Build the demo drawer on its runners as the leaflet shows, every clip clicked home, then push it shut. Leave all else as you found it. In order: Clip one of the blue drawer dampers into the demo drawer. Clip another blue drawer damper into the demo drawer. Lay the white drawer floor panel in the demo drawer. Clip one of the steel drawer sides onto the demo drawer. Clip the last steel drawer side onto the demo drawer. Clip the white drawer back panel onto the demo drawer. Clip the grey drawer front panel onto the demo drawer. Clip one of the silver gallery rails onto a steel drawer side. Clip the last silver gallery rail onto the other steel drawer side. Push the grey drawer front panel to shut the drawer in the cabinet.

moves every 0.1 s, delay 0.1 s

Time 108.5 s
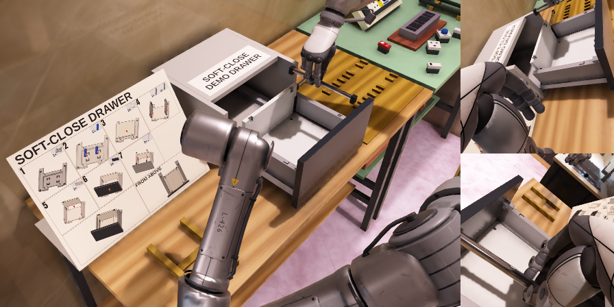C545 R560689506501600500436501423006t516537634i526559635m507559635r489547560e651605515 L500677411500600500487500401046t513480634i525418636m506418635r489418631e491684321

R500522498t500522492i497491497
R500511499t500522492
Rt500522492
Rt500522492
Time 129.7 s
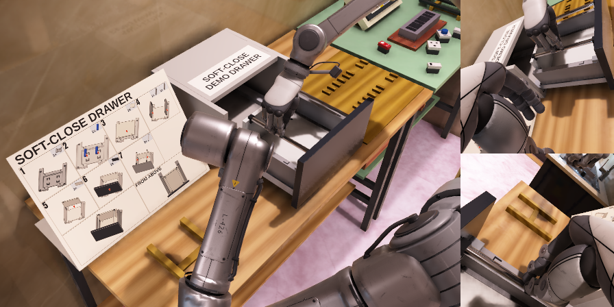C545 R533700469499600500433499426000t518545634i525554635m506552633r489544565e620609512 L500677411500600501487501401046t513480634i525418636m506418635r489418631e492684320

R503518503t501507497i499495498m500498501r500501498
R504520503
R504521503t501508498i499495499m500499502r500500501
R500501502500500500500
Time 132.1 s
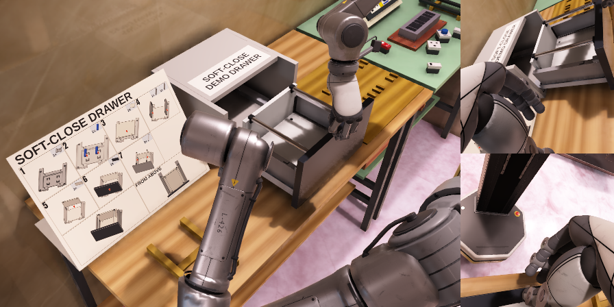C545 R568686457488595528524530408014t516536634i526566636m507566635r489544571e625590508 L500677411500600500487500401046t513480634i525418636m506418635r489418631e492684320

R526509503510465503500
R523513504510468503500
R517522503508476502500
R512528502505485501500
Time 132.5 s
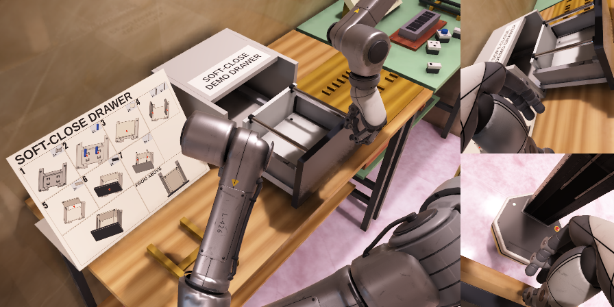C545 R576690459469590531560544433014t516536634i526566636m507566635r489544571e625587506 L500677411500600500487500401046t513480634i525418636m506418635r489418631e492684320

R506528501502493500500
R503521500500497500500
R502511499
hold
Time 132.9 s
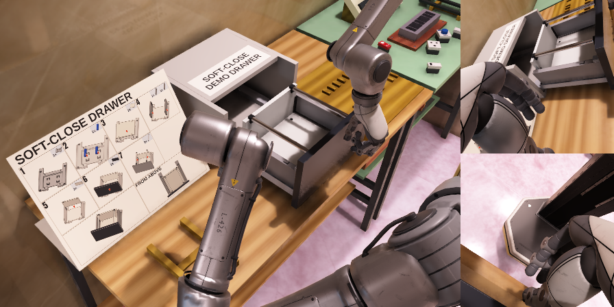C545 R578701459465589530566546440014t516536634i526566636m507566635r489544571e619592507 L500678411500600500487500401046t513480634i525418636m506418635r489418631e492684320

hold
hold
R496500504
R492500509
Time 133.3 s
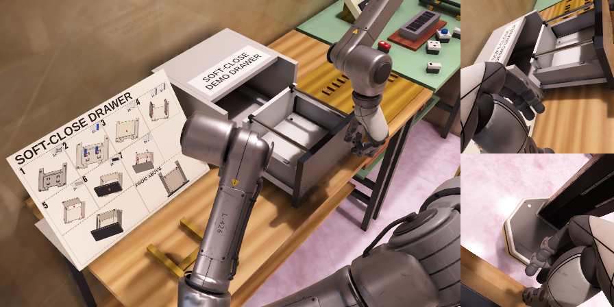C545 R578701459465589530566546440014t516536634i526566636m507566635r489544571e619593507 L500677411500600500487500401046t513480634i525418636m506418635r489418631e492684320

R489500511
R488499512
R482499517501500501500e498502500
R475501524t499492502e497504501
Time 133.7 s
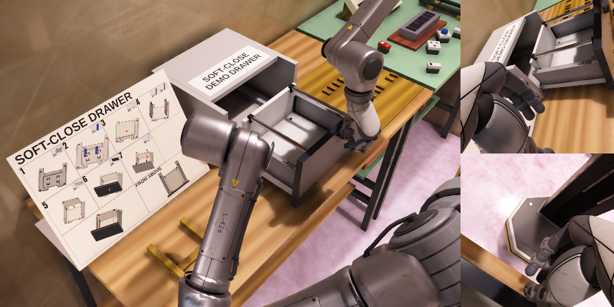C545 R573700464465589530566546440006t518544632i526566636m507566635r489544571e619594507 L501677411500600501487501401046t513480634i525418636m506418635r489418631e492684320

R471501528t498489503
R470501529t498489503
R471500527t498491502
R472500526t498491502
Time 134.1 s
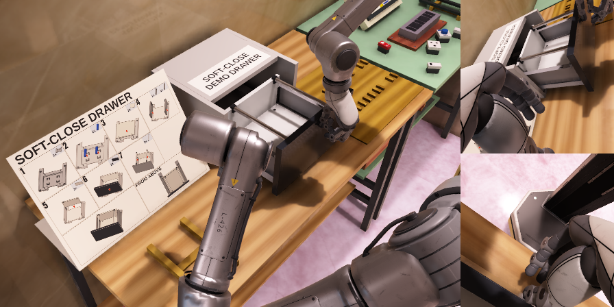C545 R561701475465589530566546440013t516537634i526566636m507566635r489544571e618597508 L500678411500600500487500401046t513480634i525418636m506418635r489418631e492684320

R472499526
R471499527
R472499526t499493501
R474500523
